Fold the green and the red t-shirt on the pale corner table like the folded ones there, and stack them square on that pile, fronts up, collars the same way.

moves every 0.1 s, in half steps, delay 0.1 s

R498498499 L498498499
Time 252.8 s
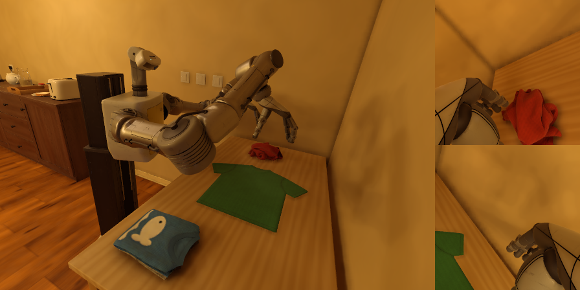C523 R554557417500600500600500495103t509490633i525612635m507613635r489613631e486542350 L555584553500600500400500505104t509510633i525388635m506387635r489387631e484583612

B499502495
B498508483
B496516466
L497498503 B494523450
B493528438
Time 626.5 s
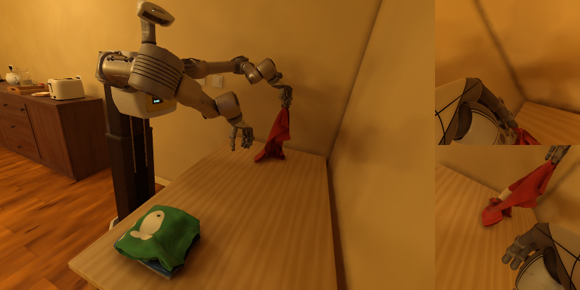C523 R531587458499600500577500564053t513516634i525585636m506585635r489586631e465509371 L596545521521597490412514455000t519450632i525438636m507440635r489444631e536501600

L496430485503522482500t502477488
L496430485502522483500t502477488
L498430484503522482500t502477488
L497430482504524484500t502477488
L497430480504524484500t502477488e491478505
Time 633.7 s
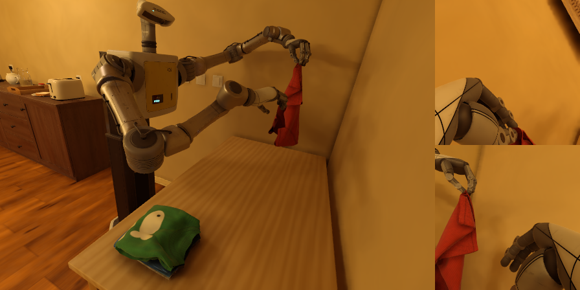C523 R562539456554563556579440491038t514524634i525579636m506579635r489579631e455559375 L596495503509588454460546579000t519450632i524437636m507440635r489445631e526487609

R513484503507508504500t500501500i500499500 L495500497504522501500t502477488
R507488502t500497500m500499500 L495500497502516501500t502477488
Rm500498500 Lt502477488
Lt502477488
Lt502477488
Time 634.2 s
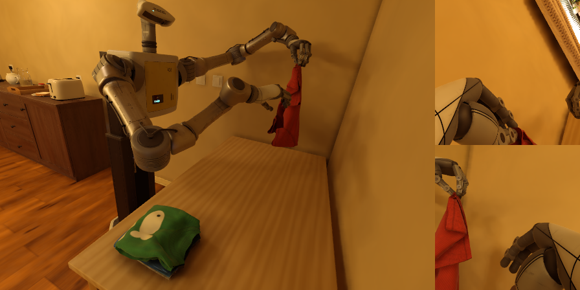C523 R565536456555562556580442487038t514524634i525578636m506578635r489578631e458559377 L596495503503589454469544584000t519450632i524437636m507440635r489445631e528489606

Lt502477488
Lt502477488
Lt502477488
Lt502477488
Lt502477488
Lt502477488
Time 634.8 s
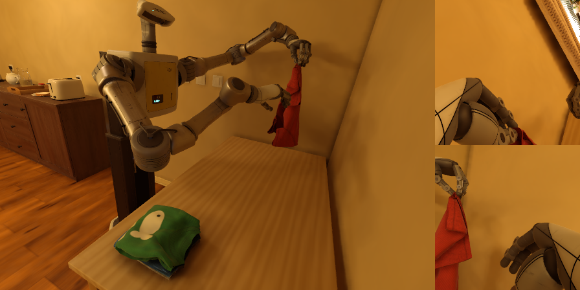C523 R564536456555562556580442487038t514524634i525578636m506578635r489578631e458559377 L596495503503589455469544584000t519450632i524437636m507440635r489445631e528489606

Lt502477488
Lt502477488
Lt502477488
Lt502477488
R498498499 Lt502477488
R505496503505500503500 Lt502477488
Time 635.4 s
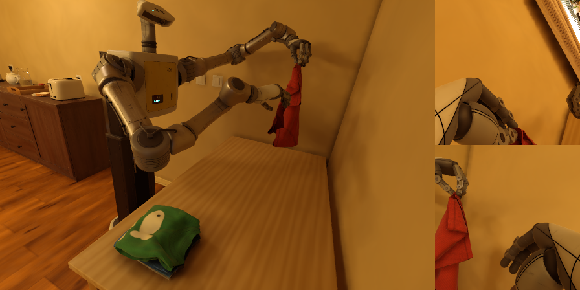C523 R564536456555562556580442487038t514524634i525578636m506578635r489578631e458559377 L596495503503589454469544584000t519450632i524437636m507440635r489445631e528489606

R513494511508498506500 Lt502477488
R524494518511498509500 Lt502477488
R529492523513496511500 Lt502477488
R534490524518496512500 Lt502477488
R537490527518496514500 Lt502477488
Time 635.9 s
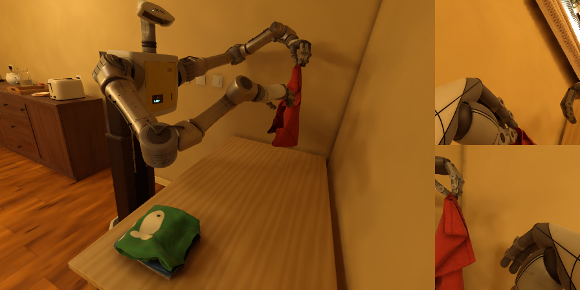C523 R571535461548560564585450483038t514524634i525578636m506578635r489578631e464557382 L596495503503589455468544584000t519450632i524437636m507440635r489445631e528489606

R539490529519494516500 Lt502477488
R541490530519494516500e538474527 Lt502477488
R541490530521496515500e539474529 Lt502477488
R542490532521496515500 Lt502477488
R541492530519496516500 Lt502477488
